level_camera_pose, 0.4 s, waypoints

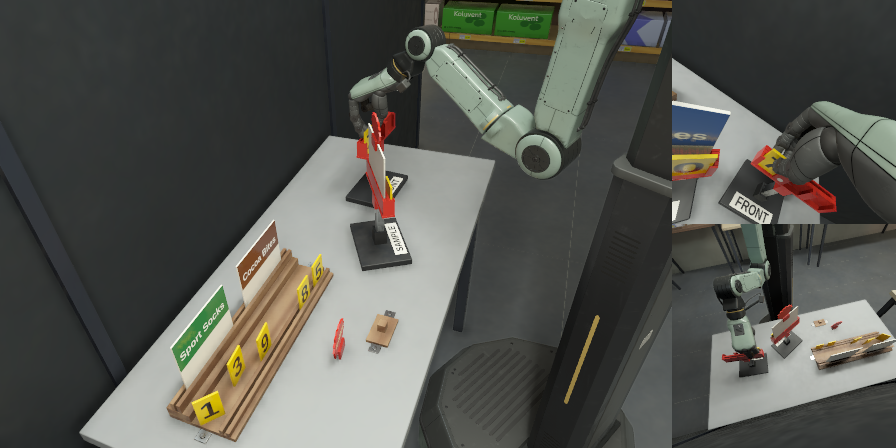R 43 616 1162, -3 100 4, -90 -5 43, 2, tips 20 43 149, 31 65 150, 9 63 150, -14 51 67. Base. Camera 843, -4 62 79, 100 6 0
R511654540497600504410495543002t500500500i500500500m500500500r500500500 B500500500

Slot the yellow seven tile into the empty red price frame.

R511650540497600504410495543009t500495500i500506500m500506500r500500501
